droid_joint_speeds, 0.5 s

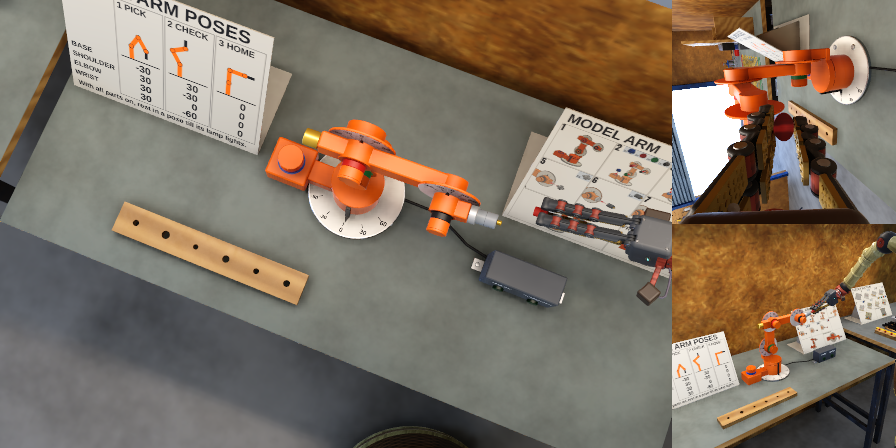R joints 8 49 22 70 69 80 -50, 711 158 323, -2 93 -36, -1 -36 -93, 18. Torso joints 410. Base. Camera 399 403 1417, 16 6 -99, 37 -93 0

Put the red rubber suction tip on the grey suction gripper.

[0.01, -0.06, 0.12, 0.16, 0.20, 0.22, -0.23, 0.90, 0.000, 0.000, 0.000, 0.000]
